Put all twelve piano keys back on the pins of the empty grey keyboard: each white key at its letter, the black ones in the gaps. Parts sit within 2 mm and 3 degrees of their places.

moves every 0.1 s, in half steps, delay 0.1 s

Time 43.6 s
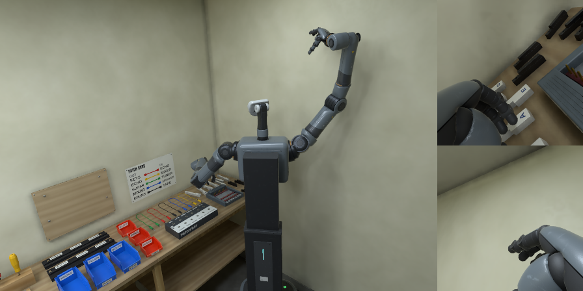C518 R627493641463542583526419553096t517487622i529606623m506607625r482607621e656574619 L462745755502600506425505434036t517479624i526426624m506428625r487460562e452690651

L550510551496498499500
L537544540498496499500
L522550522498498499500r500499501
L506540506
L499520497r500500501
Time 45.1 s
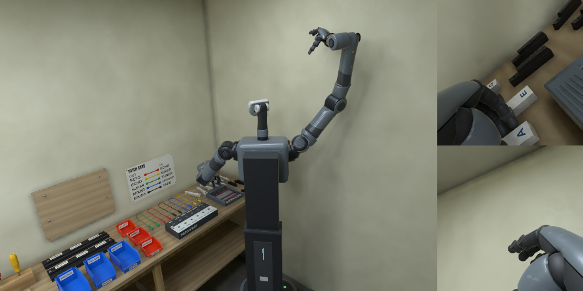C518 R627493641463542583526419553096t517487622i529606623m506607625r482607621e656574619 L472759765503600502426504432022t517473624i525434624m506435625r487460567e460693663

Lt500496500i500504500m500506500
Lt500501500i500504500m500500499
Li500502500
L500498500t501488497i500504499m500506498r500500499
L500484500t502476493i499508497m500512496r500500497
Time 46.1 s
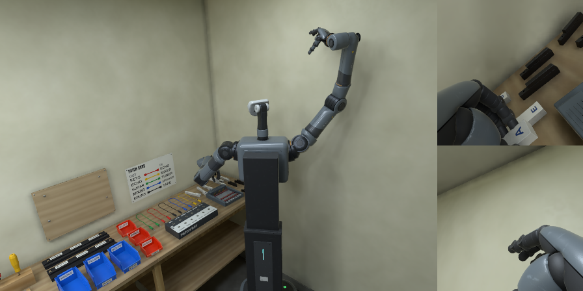C518 R627493641463542583526419553096t517487622i529606623m506607625r482607621e656574619 L474742762502600503426504432016t517470623i525437624m506438625r487460562e455691658

L550458434
L555480426r500500497e501514429
L558494420
L560498421
L560500421m500516493r500499499
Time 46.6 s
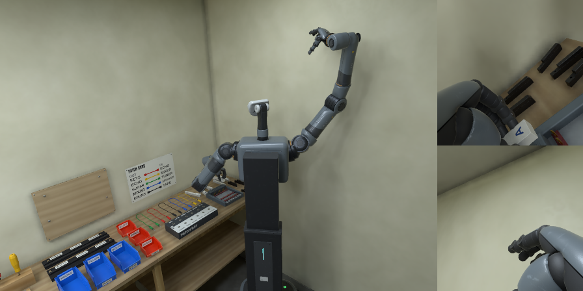C518 R627493641463542583526419553096t517487622i529606623m506607625r482607621e656574619 L489736742502600503426503432016t517470623i525437624m506438625r487460558e454693639

L558502420
L558502422
L558506422498498499500r500499499
L553520429
L546532439
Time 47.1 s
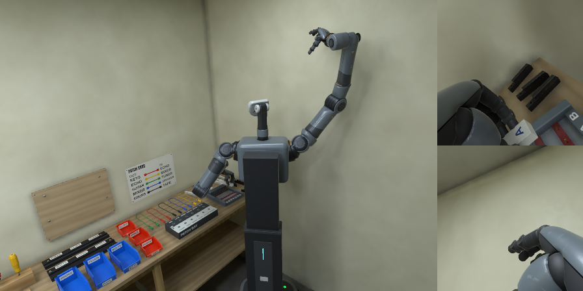C518 R627493641463542583526419553096t517487622i529606623m506607625r482607621e656574619 L505738721502600502427503432016t517470623i525437624m506438625r487458557e458694620

L530538462
L514536484
L504524495
hold
hold
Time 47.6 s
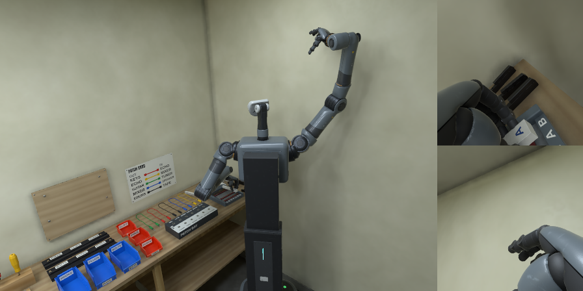C518 R627493641463542583526419553096t517487622i529606623m506607625r482607621e656574619 L509746715502600502427503432016t517470623i525437624m506438625r487458557e461694615

hold
L501502498507504504500
L501504498512508508500
L501506498509506505500
L500506500
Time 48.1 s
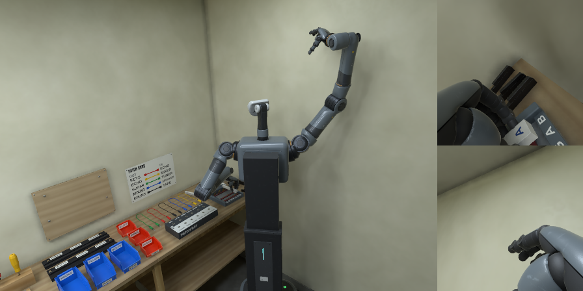C518 R627493641463542583526419553096t517487622i529606623m506607625r482607621e656574619 L509746715499600507424504435016t517470623i525437624m506438625r487458557e461693614

L500510500
L502514501e509506499
L502516501e511506499
L500516500
L498516499
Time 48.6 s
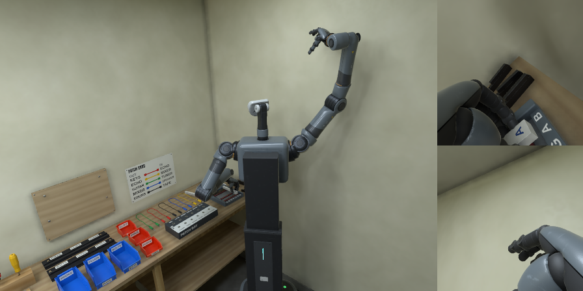C518 R627493641463542583526419553096t517487622i529606623m506607625r482607621e656574619 L509750715499600508424504435016t517470623i525437624m506438625r487458557e463694614

L500514500
L499510502i499513496m500517492r500499499
hold
L500500500
hold
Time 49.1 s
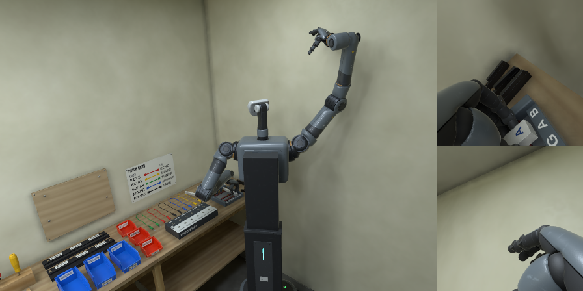C518 R627493641463542583526419553096t517487622i529606623m506607625r482607621e656574619 L509752715499600508424504435016t517470623i525437624m506438625r486457556e463694614

Lt503479493i499510497m500513494
L500498500t501493498i500503499m500504498
Lt500501500i500499500m500499500
L500496500t500501500
L500494500t500501500i500498500m500498500
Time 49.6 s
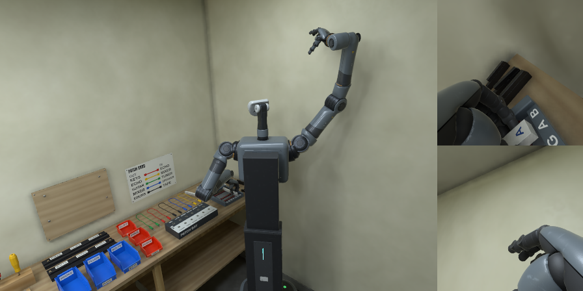C518 R627493641463542583526419553096t517487622i529606623m506607625r482607621e656574619 L509752715499600508424504435019t517472624i525436625m506437625r486457556e463694614

L498480499t500502500i500498500m500498500
L495466503t500505500i501494500m500493500r500501502
L475458519501500496500r500501505
L449460538504498493500t500503500r500500506
L431474555506498489500i500499500r500501505e471488528
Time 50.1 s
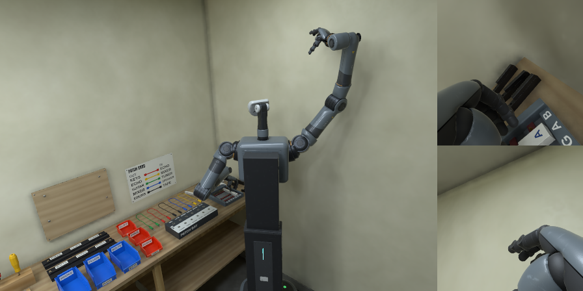C518 R628493641463542583526419553096t517487622i529606623m506607625r482607621e656574619 L504743719501600510425507435031t517477624i526430625m506429625r487458560e458692616

L422490562506498487500r500501505e474492533
L418498563507498485500r500501504e477494537
L416500562508496484500r500501503
L418500563508496484500r500501502
L420500562510496484500
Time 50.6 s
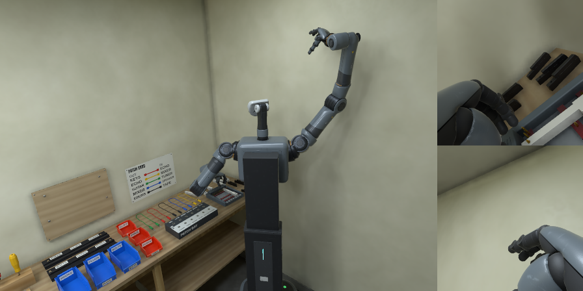C518 R627493641463542583526419553096t517487622i529606623m506607625r482607621e656574619 L482742737515598516429522434031t517477624i526430625m506429625r487460566e453690627

L420502562509496486500r500500501
L420506562507498485500
L425520559506498487500
L434532552505498491500
L460540531
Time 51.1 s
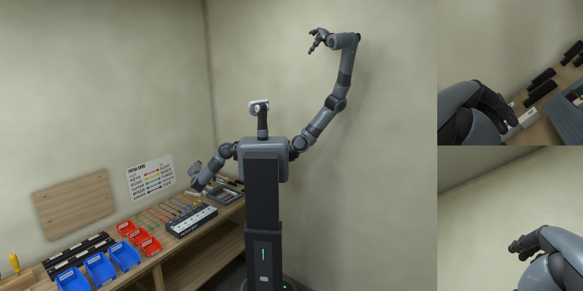C518 R627493641463542583526419553096t517487622i529606623m506607625r482607621e656574619 L462746753527593523434535434031t517477624i526430625m506429625r487460567e453692645

L486538510501498498500
L499526497
hold
hold
hold
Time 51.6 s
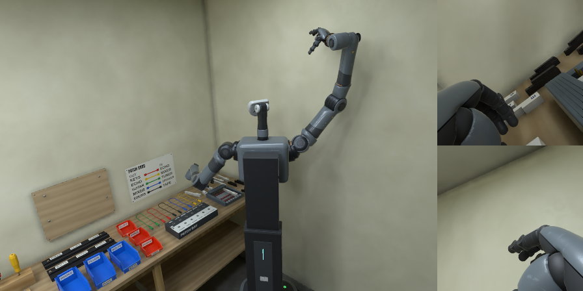C518 R627493641463542583526419553096t517487622i529606623m506607625r482607621e656574619 L460751754528593524435536434032t517477624i526430625m506429625r487460567e455693648

L498508499501500503500
L498516499
L499520497501500503500
L499518497
L499516497502500501500
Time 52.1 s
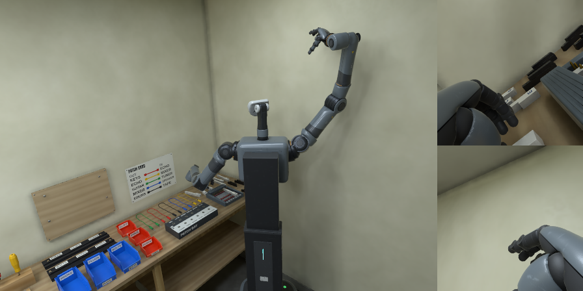C518 R627493641463542583526419553096t517487622i529606623m506607625r482607621e656574619 L460754754526593524434536434032t517477624i526430625m506429625r487460567e455694648

L499516497502500501500
L498512499501500503500
L500504500
hold
hold
Lt500497500i500502500m500504499
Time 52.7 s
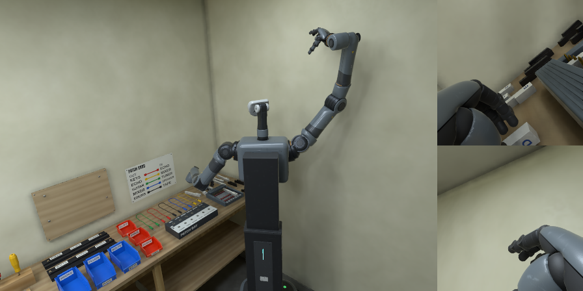C518 R627493641463542583526419553096t517487622i529606623m506607625r482607621e656574619 L459757753525593525433536434032t517477624i526430625m506429625r487460567e456694648

Lt500495500i500505500m500506499
Lt500495500
Lt500495500i500505500m500505500
Lt500496500i500505500m500504500
Lt500496500i500505500m500504500
Lt500496500i500505500m500505500
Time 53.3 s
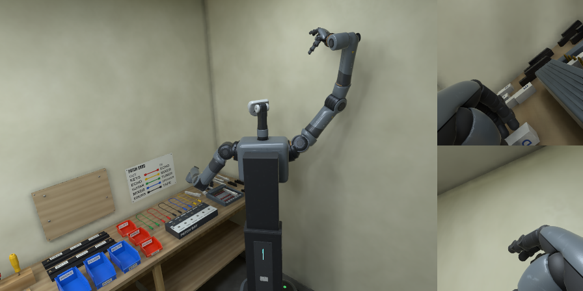C518 R627493641463542583526419553096t517487622i529606623m506607625r482607621e656574619 L459757753525593525433536434018t517471624i525436625m506437624r487460567e456694648

Lt500497499i500501499m500501499
Lt501493498i500502499m500502499r500500498
Lt501490497i500503498m500503498r500500497
hold
Li500505499m500504499r500500497
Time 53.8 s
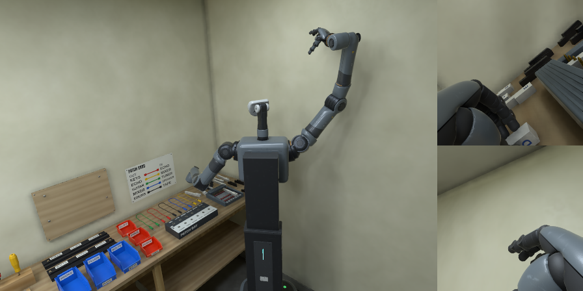C518 R627493641463542583526419553096t517487622i529606623m506607625r482607621e656574619 L459757753525593525433536434015t517469623i525437624m506438624r487460565e456694648

Lr500500497
Lr500500497
L500498500499500502500r500500497
L503496503491500508500
L506496506484500518500m500504498r500499497
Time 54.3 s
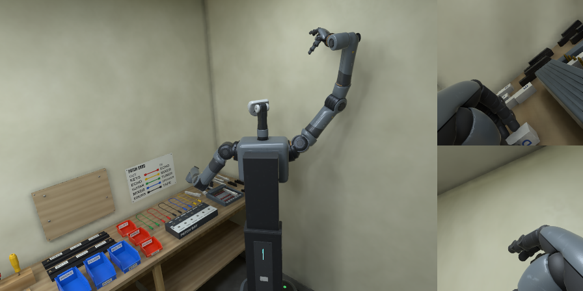C518 R627493641463542583526419553096t517487622i529606623m506607625r482607621e656574619 L459757753524594524433534434015t517469623i525438625m506438625r487460560e456694648

L508494509480500523500
L510496508478498522500
L510498508478500522500r500499498
L510498508478500522500
L508498509478500522500
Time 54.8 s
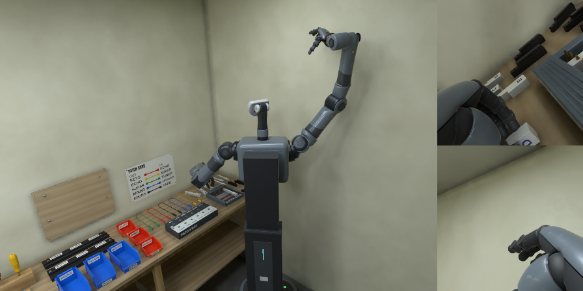C518 R627493641463542583526419553096t517487622i529606623m506607625r482607621e656574619 L461756755504600505429506430015t517469623i525438625m506438624r487458557e452689653

L508500509478500522500
L508500509477500524500
L510502508477500524500
L510502508478500522500
L508502507478500522500
